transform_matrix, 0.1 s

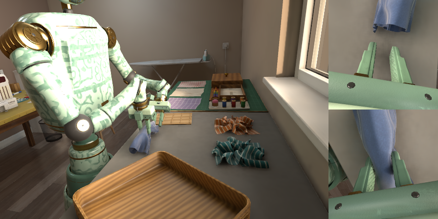R 310 35 51, 1 12 -99, 100 -3 0, 27. L 324 168 27, -2 -62 -79, -100 3 1, 23. Base. Camera 670 -792 454, -28 90 -33, 96 27 -8
right matrix: 0.034 0.999 0.009 0.310 0.992 -0.035 0.118 0.035 0.118 0.005 -0.993 0.051; gripper: 0.027
left matrix: -0.015 -1.000 -0.025 0.324 -0.786 0.027 -0.617 0.168 0.618 0.010 -0.786 0.027; gripper: 0.023
base: 0.000 0.000 0.000

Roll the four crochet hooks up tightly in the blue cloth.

right matrix: 0.034 0.999 0.010 0.310 0.992 -0.035 0.118 0.035 0.119 0.006 -0.993 0.052; gripper: 0.024
left matrix: -0.015 -1.000 -0.025 0.323 -0.786 0.027 -0.617 0.168 0.618 0.010 -0.786 0.027
